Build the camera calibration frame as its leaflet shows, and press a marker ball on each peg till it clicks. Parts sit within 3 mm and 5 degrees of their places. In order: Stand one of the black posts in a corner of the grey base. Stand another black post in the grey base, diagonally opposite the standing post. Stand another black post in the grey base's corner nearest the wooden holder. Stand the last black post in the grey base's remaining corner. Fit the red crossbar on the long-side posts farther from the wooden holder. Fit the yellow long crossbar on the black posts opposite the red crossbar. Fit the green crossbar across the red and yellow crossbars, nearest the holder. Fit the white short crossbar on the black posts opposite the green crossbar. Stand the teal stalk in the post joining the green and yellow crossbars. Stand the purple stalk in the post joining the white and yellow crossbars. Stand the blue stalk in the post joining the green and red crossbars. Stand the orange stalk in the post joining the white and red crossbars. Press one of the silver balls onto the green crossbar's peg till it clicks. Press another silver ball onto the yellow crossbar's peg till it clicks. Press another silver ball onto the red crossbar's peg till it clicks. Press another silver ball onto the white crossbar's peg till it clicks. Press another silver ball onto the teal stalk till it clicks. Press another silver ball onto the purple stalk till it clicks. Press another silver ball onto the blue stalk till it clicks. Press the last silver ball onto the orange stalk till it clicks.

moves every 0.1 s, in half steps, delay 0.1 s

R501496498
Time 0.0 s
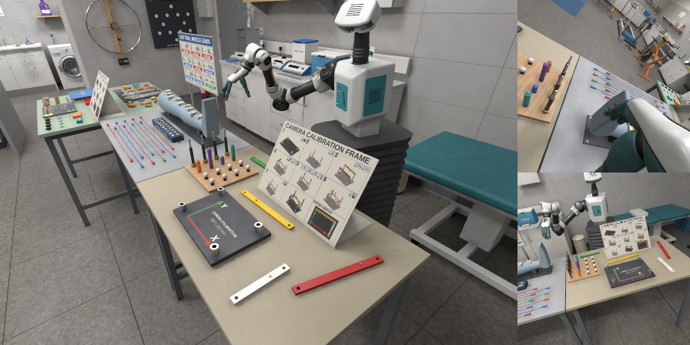C530 R471597603500600500404500472096t515488623i521606624m504606625r487607622l472604602e531614639

hold
Ri501500500r500489501l500498501
Ri502500500m501500500r500458494l502476507
Rm502500500r502436467l506446496
Rm502500500r503447447l507438468
Ri501500500r502475452l504461454
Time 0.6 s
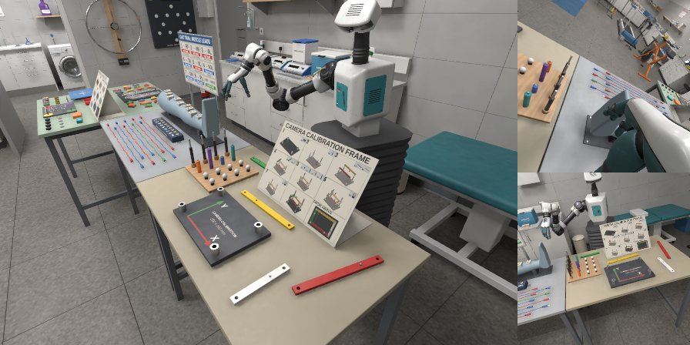C530 R471597603500600500404500472096t515488623i523605624m505606625r488565615l474579609e531614638

Rl501488464
Rl501500483
Rt500501500i500499500m500499500r500500498l501500495
R493498489497502505500t500512501i500485501m500488500l501500496
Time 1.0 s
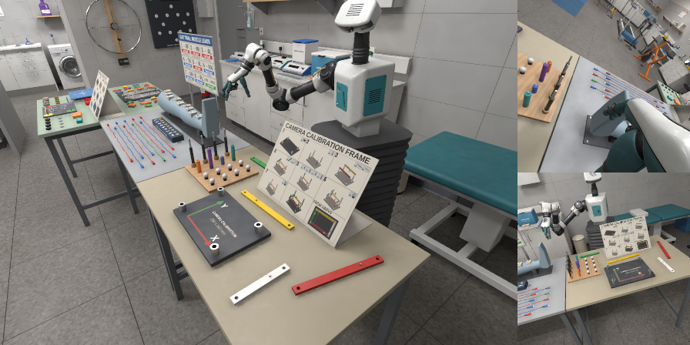C530 R471597603500600500404500472096t515488623i524605624m506606625r490540567l478539563e531614638

R480502478495506512500
R464510462491510521500t500514501i500487500m500488500
R453514450488516528500t500512500i500489500m500488500
R449516443492518527500t500513500i500488500m500488500
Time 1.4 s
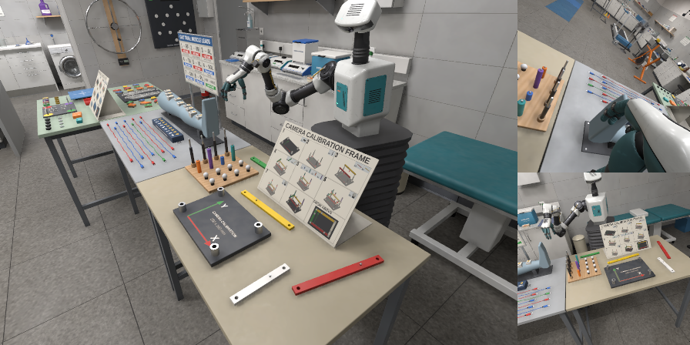C530 R467598600493600496403492475078t515500624i524590625m506595625r490540566l479539559e529619632

R453518444501516520500t500513500i500488500m500488500
R458520438511510510500t500512500i500489500m500488500
R461522427517500496500t500510500i500495500m500489500
R462522411517488486500t500502500i500496500m500495500
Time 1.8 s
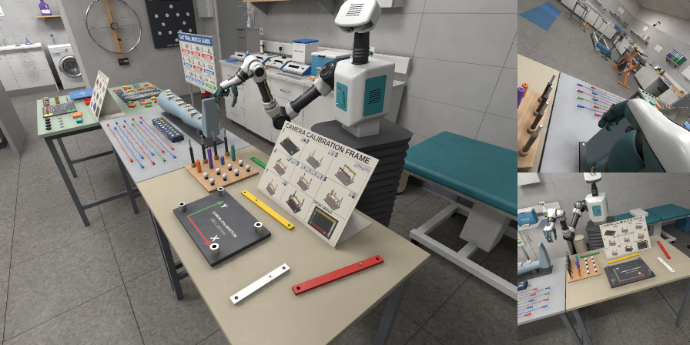C530 R456602589479598496403479485048t515515624i524576625m506580625r490540566l479539559e527629603

R457524399510482483500t500502500m500497500
R456526396502480483500t500501500i500497500m500498500r500501499
R460526397497480486500t500501500i500499500m500499500r500501500
R471526406497482488500t500504499i500498499m500498499r500500499
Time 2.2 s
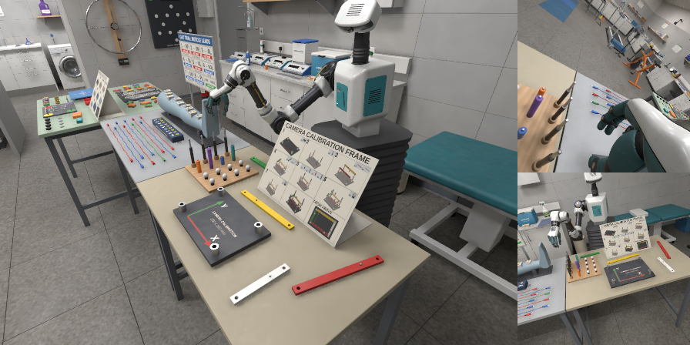C530 R448608571490600501404491475039t515519624i524572625m506573625r490540566l479539559e523624578

R484532436498488492500t500501500i500501500m501500500r500500501
R493536465r501500500
R501536487m500501500r500500501
R503528495r500500499
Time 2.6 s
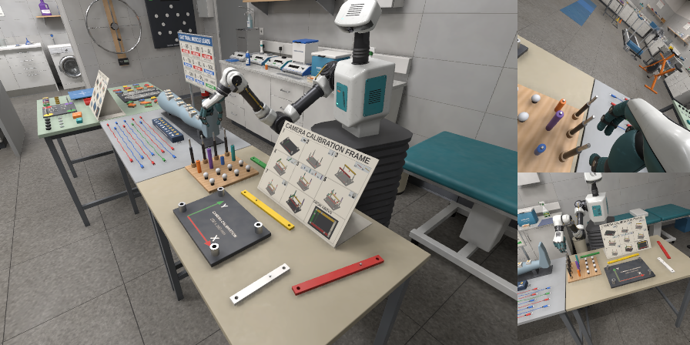C530 R444614557497600500406497466036t515521624i524572625m507572625r490540566l479539559e524622570

Rr499500500
R502502500
hold
hold
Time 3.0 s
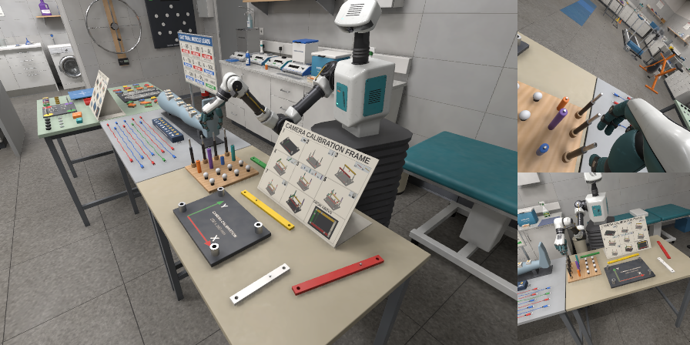C530 R444618557496600499406496466037t515521624i524572625m506573625r490540566l479539559e526624570

hold
hold
R503496497
R505492497
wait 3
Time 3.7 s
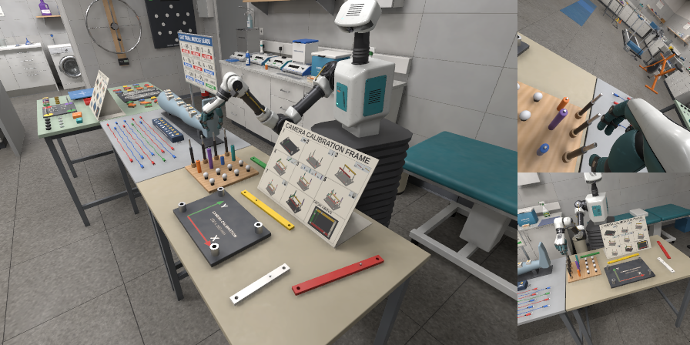C530 R444618557496600499406496466037t515521624i524572625m506573625r490540566l479539559e526624569

R502518500t500504500i500496500m500496500
R502542501t500505499i500498500m500499500
R502568501498500500500t500504500i500496500m500496500
R500574502498500500500t500505499r500500499
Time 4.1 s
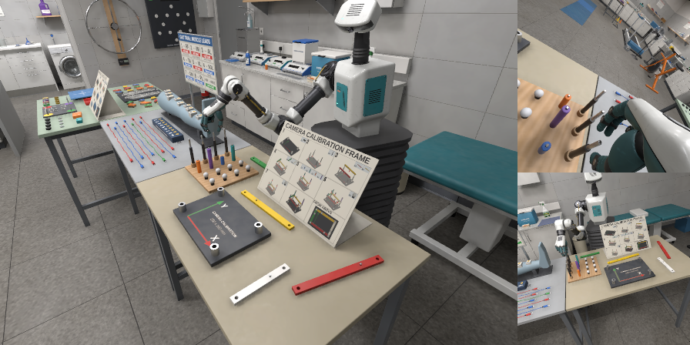C530 R444623557496600499406496466031t515524624i524570625m506571625r490540566l479539559e527626570

R502568500t501511498i500494499m500495499r500500497l500500498
R502550500t500502500i500498500m500499500r501500500l500499500
R503528497t500497501i500501500r500500501l500500501
R501512498
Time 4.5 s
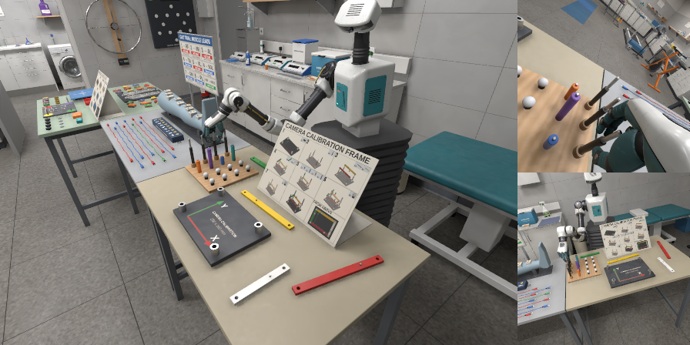C530 R444636557497600498406496466021t516531623i524566625m506567625r490540565l478539559e533632572

R502502500
hold
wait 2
Rt500508500i498497500m498496500
Rt501511499i498492498m498492497
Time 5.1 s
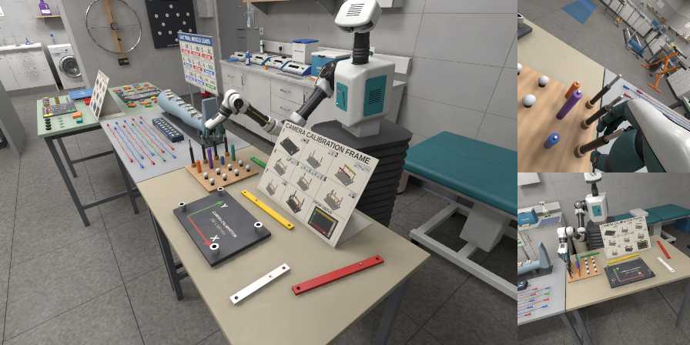C530 R444637557496600498406496466028t515526624i524568625m506568625r490540566l478539560e533633573

Rt501512499
Rt502513498i500492498m500493497
Rt502512497i500492497m500493496
Rt502514495m500493496
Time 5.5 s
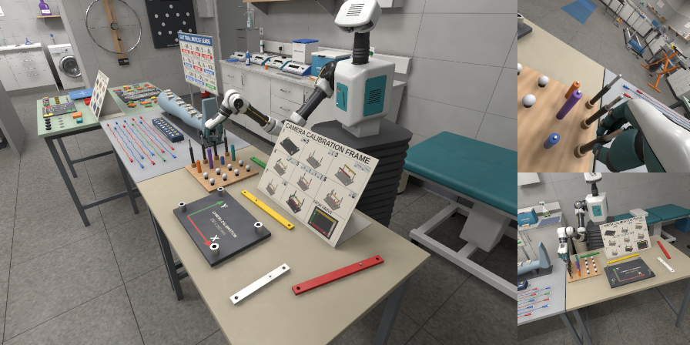C530 R444637557496600498406496466009t516537624i522561624m504560622r490540566l478539560e533633573

Rt501516494i499492497m500493496
Rt500516494m500493496
hold
hold
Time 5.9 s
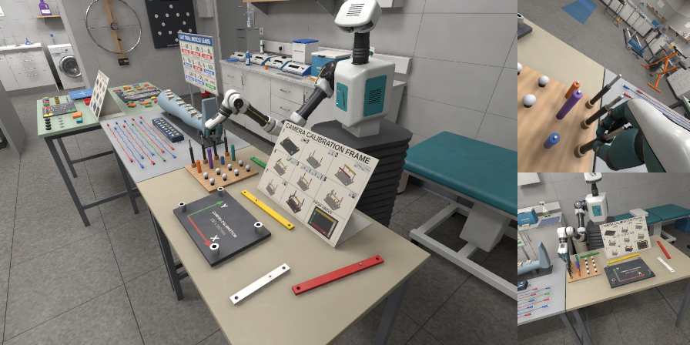C530 R444637557496600498406496466004t517540623i522560623m504558621r490540566l478539560e533633573

R503486497
R503474497
R501458498
R501448498500496500500
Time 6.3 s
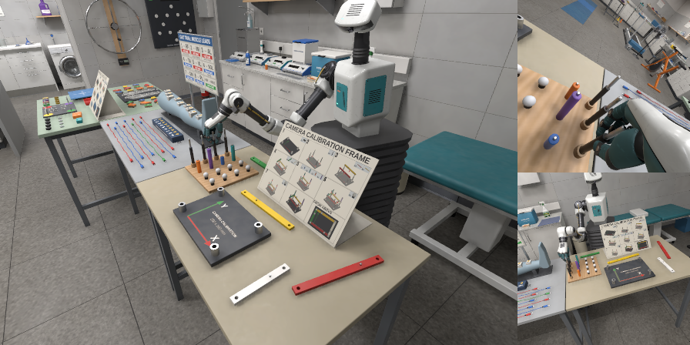C530 R444635557496600498406496466004t517540623i522560623m503558620r490540566l478539560e533633572

R498432490500486500500
R493420481500474500500
R487412472500466500500
R483412465500464500500
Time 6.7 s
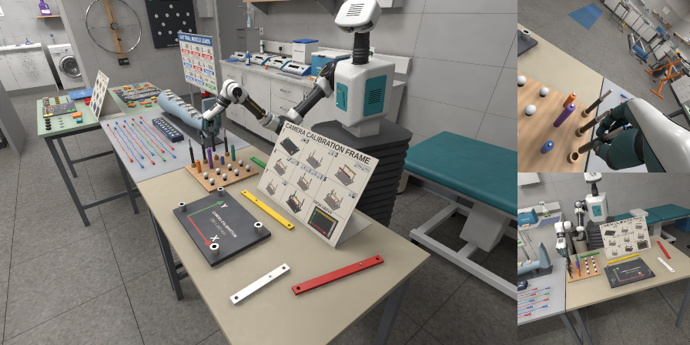C530 R443624556497600498409496459004t517540623i522560623m503557620r490540566l478539560e527626572

R478424452500464500500
R473438439500464500500
R468462428500464502500
R468480428500468502500
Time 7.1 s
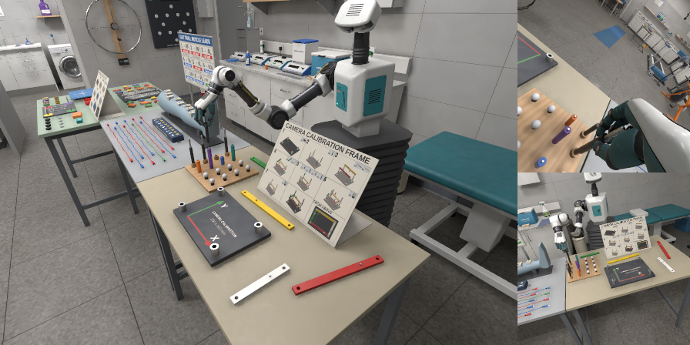C530 R438610547498600498422497438004t517540623i522560623m503557620r490540566l478539560e518612569

R472494437500474500500
R478496452498480500500
R489496472499488502500
R497496488
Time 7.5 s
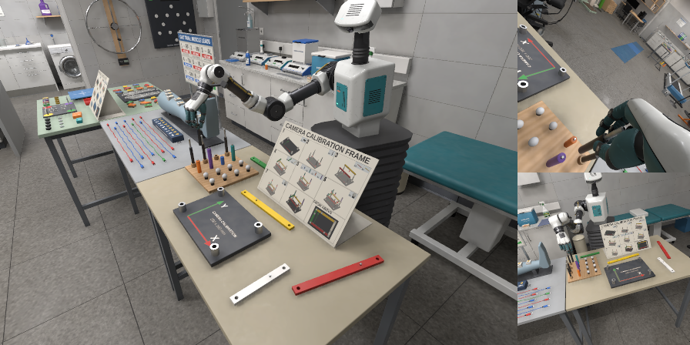C530 R432608535498600498435497424004t517540623i522560623m503557620r490540566l478539560e514601565

hold
hold
B501500501
B505500509
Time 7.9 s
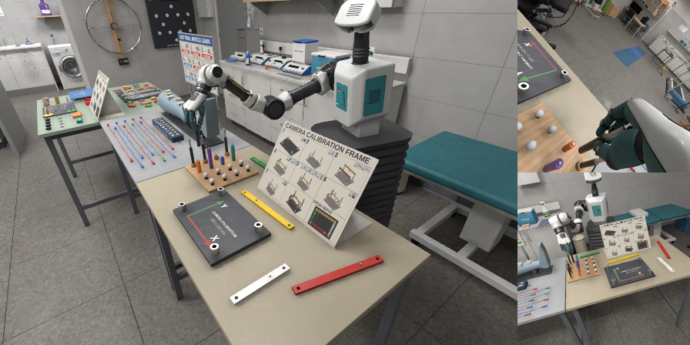C530 R431607533497600497437496423004t517540623i522560623m503557620r490540566l478539560e514600565

B513501525
B522502542
B529503556
B533503564
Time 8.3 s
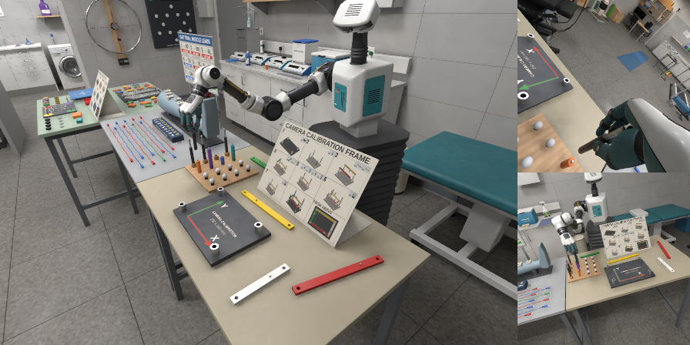C530 R429607520497600497442496419004t517540623i522560623m503557620r490540566l478539560e508600557

B535504566
B533503562
B528503554
B520502540
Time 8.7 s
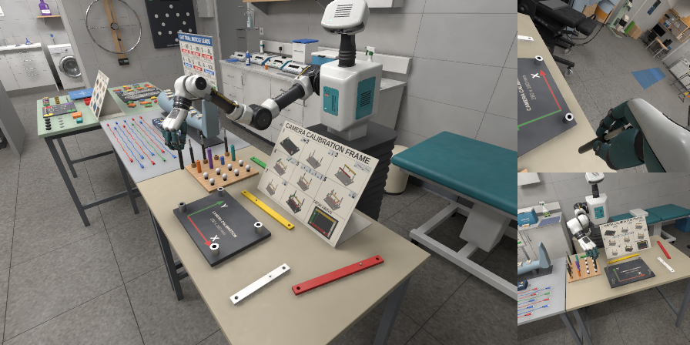C530 R424608481498600497458496409004t517540623i522560623m503557620r490540566l478539560e496600532

B511501522
hold
hold
hold
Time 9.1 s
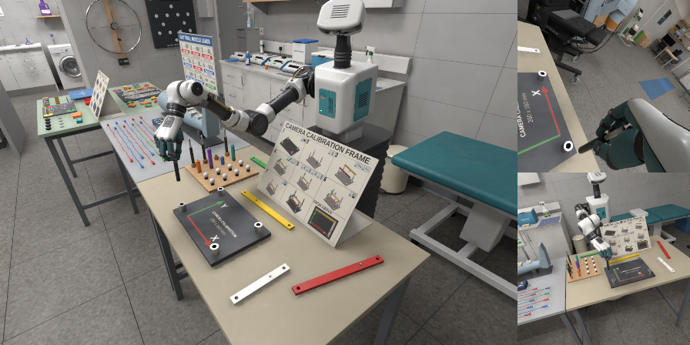C530 R425607464498600497466496406004t517540623i522560623m503557620r490540566l478539560e493600521

hold
hold
hold
hold
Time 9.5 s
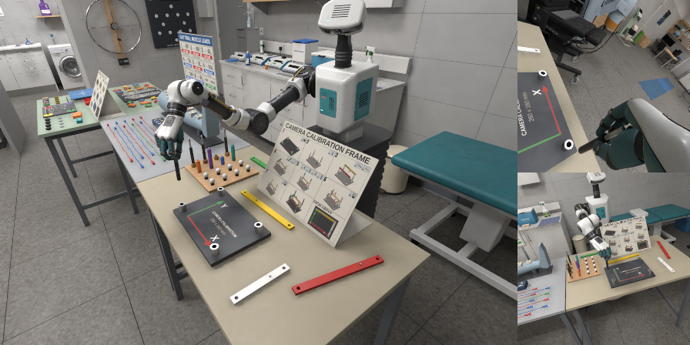C530 R425608465499600496466496406004t517540623i522560623m503557620r490540566l478539560e493600521

hold
hold
hold
hold
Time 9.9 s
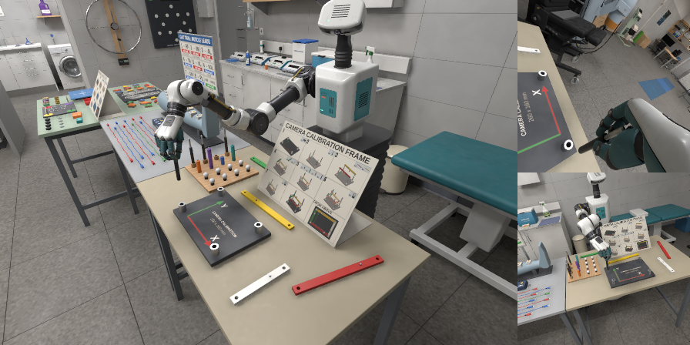C530 R425607465498600496466496406004t517540623i522560623m503557620r490540566l478539560e493600521

R501506487500494500500
R500518473500486500500
R499530461500478500500
R498538459500476500500
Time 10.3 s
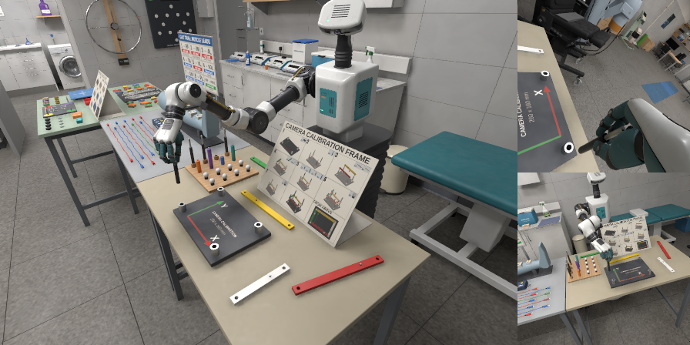C530 R425610462499600496471496404004t517540623i522560623m503557620r490540566l478539560e492598521

R501540471500480500500
R502536485
R503528497499496502500
R504522501
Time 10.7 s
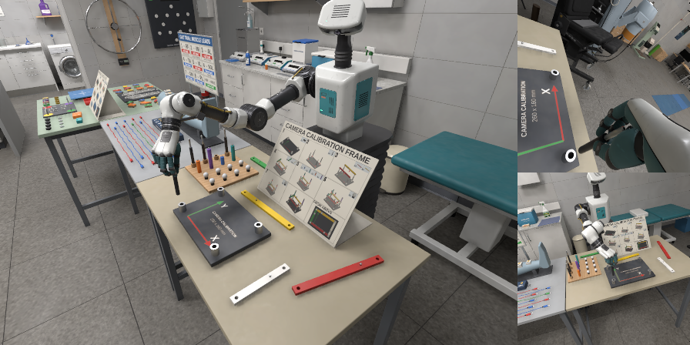C530 R424618457500600497482497402004t517540623i522560623m503557620r490540566l478539560e492594520

R504512501
R502504500500500500500
hold
hold
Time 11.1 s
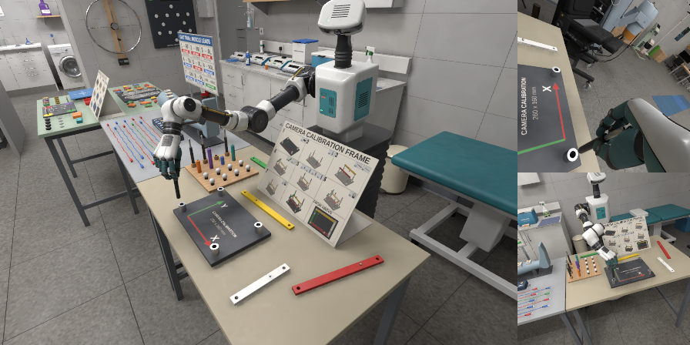C530 R424621457499600496482496402004t517540623i522560623m503557620r490540566l478539560e492597521

R504496501
hold
hold
R504498501
R504502501501500498500
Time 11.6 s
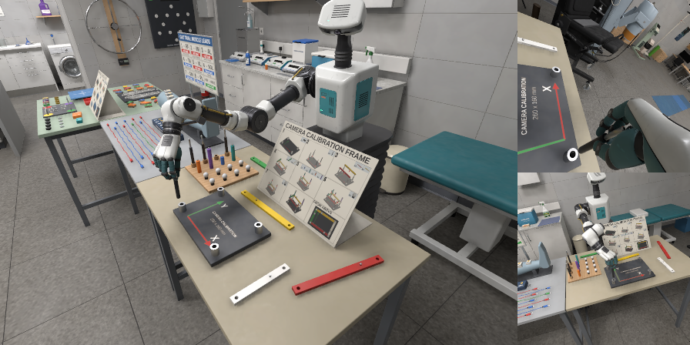C530 R424621457499600496482496402004t517540623i522560623m503557620r490540566l478539560e492597521

R504506501
R503508503501500498500
R503510503501500498500
R505508503
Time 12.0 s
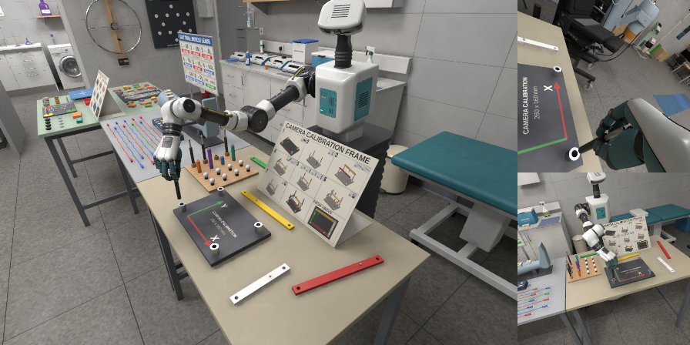C530 R424623457501600497482497402004t517540623i522560623m503557620r490540566l478539560e492597521

R505508503500500498500
R505508503501500496500
R502508501
R504508499
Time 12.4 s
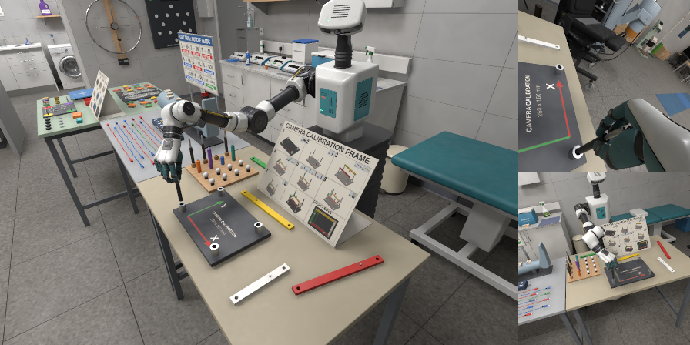C530 R425625458503600497482498402004t517540623i522560623m503557620r490540566l478539560e492597521

R504510501
R504508501
R504506501
R504506499
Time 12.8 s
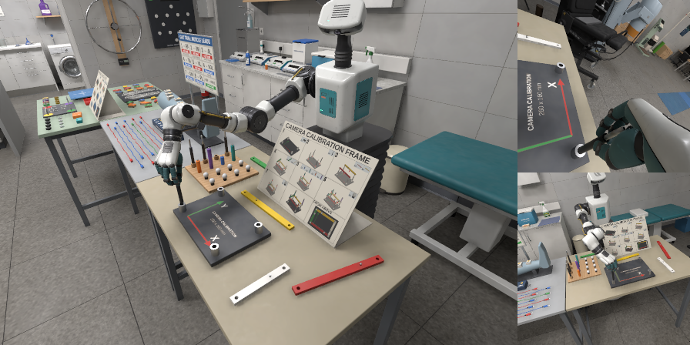C530 R425627458504600498482498402004t517540623i522560623m503557620r490540566l478539560e492598521

R504504499
R504502499
R504504501
R504508501
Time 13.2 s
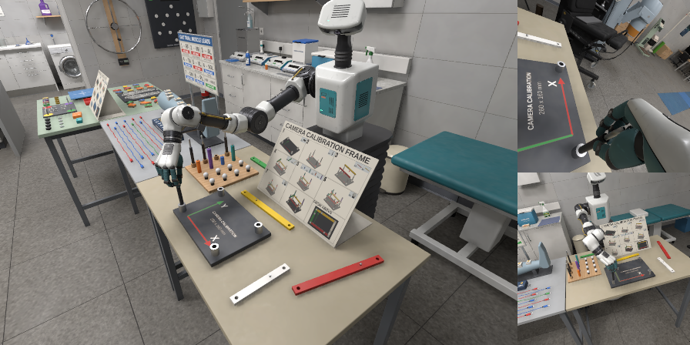C530 R425629458504600498482498402004t517540623i522560623m503557620r490540566l478539560e492598521

R504508501
R502508501
R502508500
R502508500
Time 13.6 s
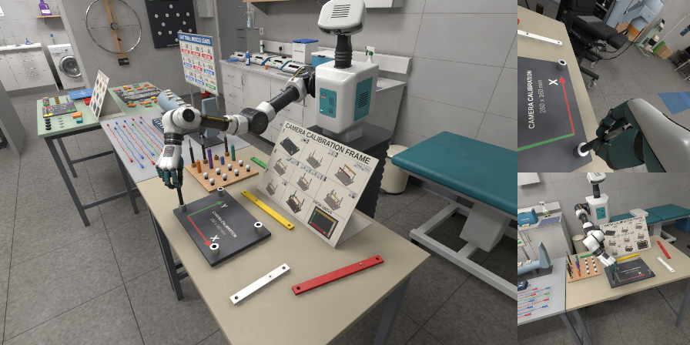C530 R425631458504600498482498402004t517540623i522560623m503557620r490540566l478539560e492599522

R504506499
R504506501
R504508501
R504508501
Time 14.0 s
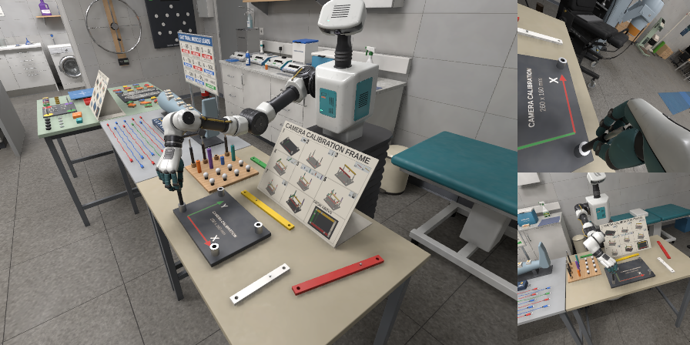C530 R425633458504600498482498402004t517540623i522560623m503557620r490540566l478539560e492600522

R504508501
R504508501
R504506499
hold
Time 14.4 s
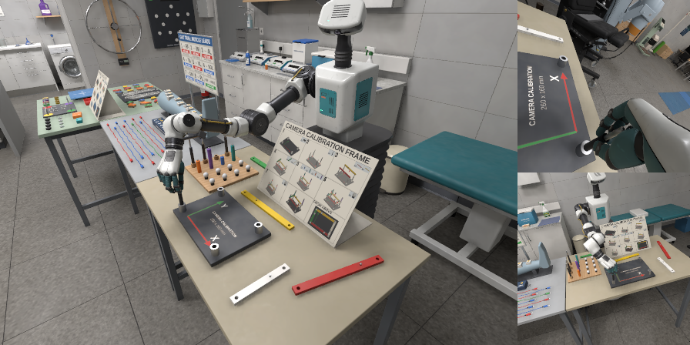C530 R425636458503600498482498402004t517540623i522560623m503557620r490540566l478539560e493601522

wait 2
Rt500508498i499496499m500497499
Rt501500500i500499500m500499500
Rt500498500i500502500m500502500
Rt500496500i500504500m500504500
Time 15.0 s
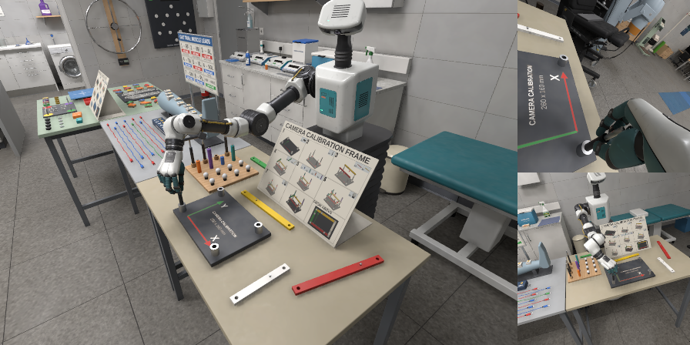C530 R425636458504600498482498402005t517540624i522561624m503557620r490540566l478539560e493601522

Rt499484500i500512501m500513502
R502496501t498483500i501515501m501518504
Ri501509501m502513504
Rt499494500i501501501m503503503
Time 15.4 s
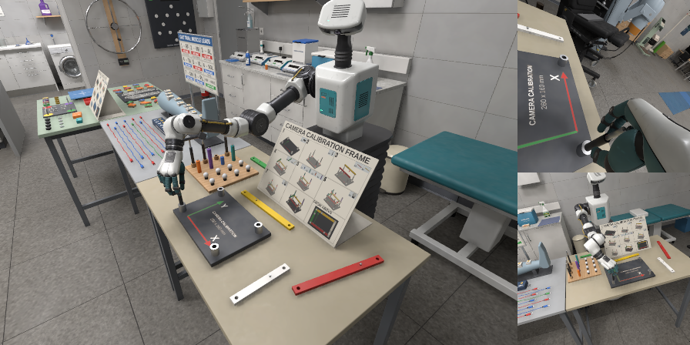C530 R425636458504600498482498402028t516527624i522571625m503569622r490540566l478539560e493601522

hold
hold
hold
hold
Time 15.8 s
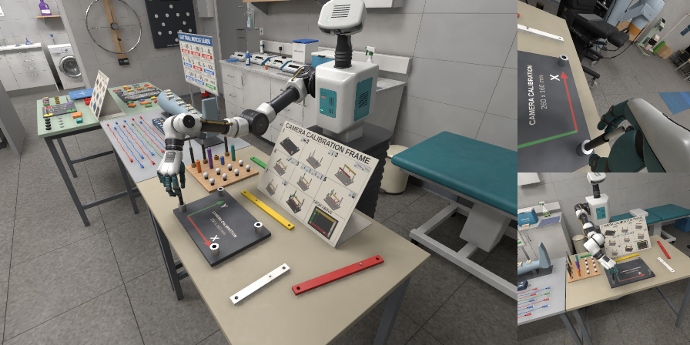C530 R425636458504600498482498402037t515521624i523573625m506572625r490540566l478539560e493601522

R504488499
R504476501
R504460499
R504448501
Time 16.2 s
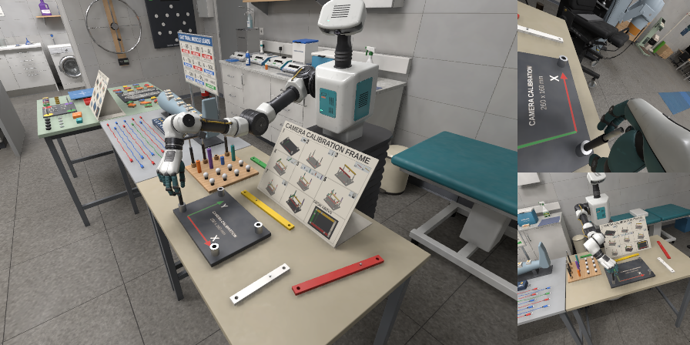C530 R425635458504600498482498402037t515521624i523572625m506572625r490540566l478539560e493600522

R503428503
R502408508500502502500
R501408531500506502500
R500428566499508502500
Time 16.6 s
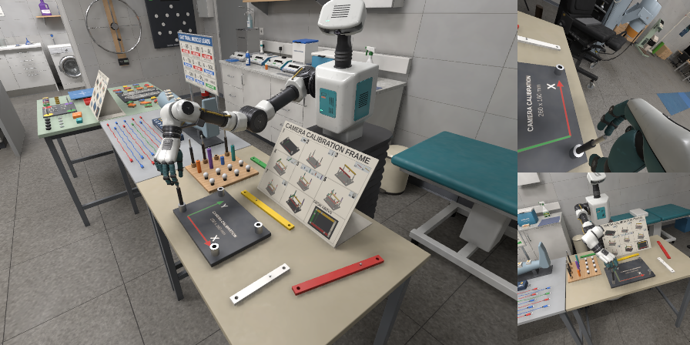C530 R424622459503600498482498402036t515521624i523572625m506572625r490540566l478539560e491596521

R498458599500510500500
R495478614500510500500
R494490619500510500500
R496496618500510500500
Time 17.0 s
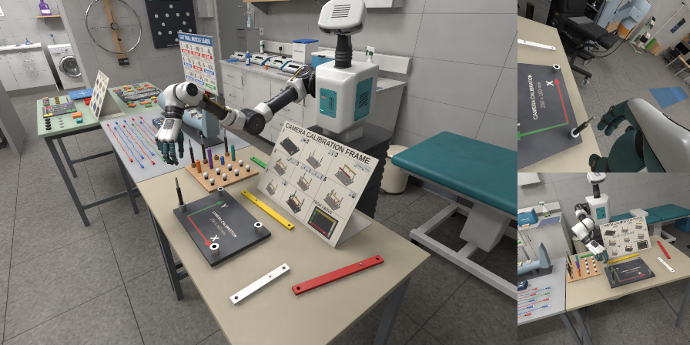C530 R424612475502600497476497403036t515521624i523572625m506572625r490540566l478539560e489603529

R496498616500508500500
R496498616500508500500
R494498619500510502500
R494498619500510502500
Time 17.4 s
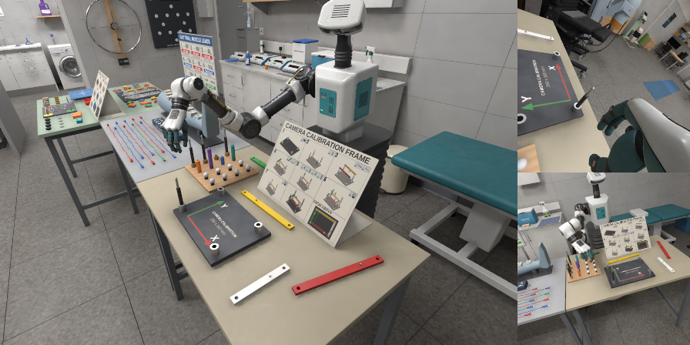C530 R422612498500600496470496405036t515521624i523572625m506572625r490540566l478539560e485613545

R496498618500510500500
R496496616500510500500
R495496614500510500500
R496498610500508502500
